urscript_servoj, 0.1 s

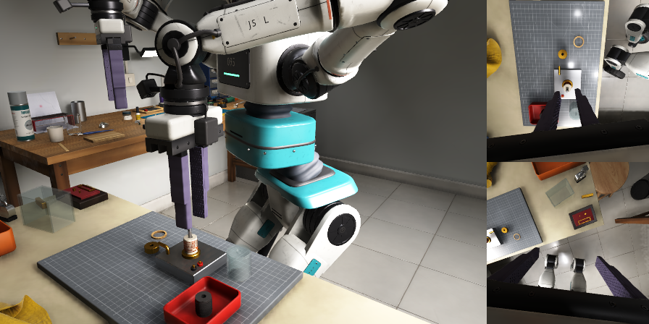R joints 119 6 -92 74 118 -98 70, 441 19 249, 0 0 -100, 0 -100 0, 128. L joints -23 116 21 114 110 -76 158, 384 379 106, 0 1 -100, -80 -59 -1, 33. Torso joints 242. Base. Camera 527 885 364, -40 -86 -31, -91 42 -1
servoj([2.0748, 0.0992, -1.6118, 1.2939, 2.0538, -1.7130, 1.2196]) # right
rq_move(0) # right
servoj([-0.4074, 2.0273, 0.3592, 1.9964, 1.9178, -1.3269, 2.7644]) # left
rq_move(190) # left
set_torso([0.242])
set_base([0.000, 0.000, 0.0000])

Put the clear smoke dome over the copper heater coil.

servoj([2.0758, 0.1003, -1.6112, 1.2926, 2.0544, -1.7146, 1.2179]) # right
servoj([-0.2374, 1.8783, 0.2717, 2.0368, 1.8463, -1.4623, 2.7361]) # left
rq_move(152) # left
set_torso([0.241])
set_base([0.000, 0.000, 0.0004])
